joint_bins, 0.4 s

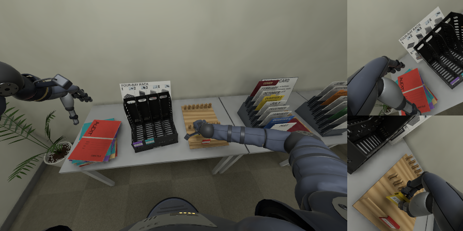R joints 53 46 -88 104 15 -64 64, 530 -212 916, 7 -24 -97, 98 17 3, 3, tips 15 38 125, 23 56 125, 6 56 125, -10 43 56, -22 42 51. L joints 49 64 -22 127 64 -99 43, 469 308 1243, 0 0 -100, -100 0 0, 96, tips 15 12 123, 21 -106 124, 4 -106 125, -12 -107 122, -28 -104 102. Torso joints 852. Base. Head -6 49. Camera 128 -7 1561, 66 -6 -75, -10 -100 0

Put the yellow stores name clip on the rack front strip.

132 79 129 116 128 93 133 0 128 128 128 128 128 128 128 128 128 128 128 128 128 128 128 127 128 128 128 128 129 128 255 128 128 128 128 128 128 128 128 128 128 128 128 128 128 128 129 128 128 128 128 128
